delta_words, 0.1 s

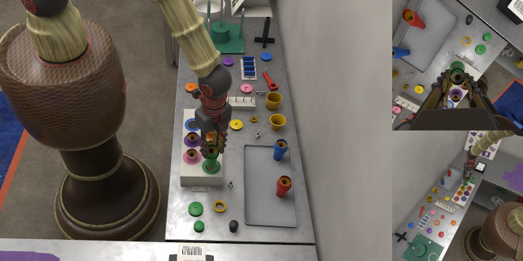R 43 931 676, 0 100 0, -82 0 -58, 36. Camera 1093, 0 78 62, 100 0 0

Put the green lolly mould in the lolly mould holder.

R down 1 tipaway 0 close 5
